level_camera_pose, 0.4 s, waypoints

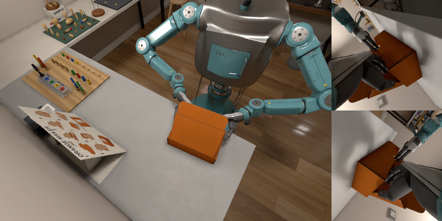R 35 761 447, -44 16 -88, 89 0 -45, 30, tips 15 24 124, 21 69 126, 4 68 125. L 223 761 352, -44 16 -88, 89 0 -45, 30, tips 15 -24 124, 21 -69 125, 4 -69 125. Base. Camera 853, -4 83 55, 100 5 0
R509690362456516412589500455030t500500500i500500500m500500500 L556690338456516412589500455030t500500500i500500500m500500500 B500500500

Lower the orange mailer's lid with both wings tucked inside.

R509689362456518412589500455030t500501500i500501500m500501500 L556689338456518412589500455030i500499501
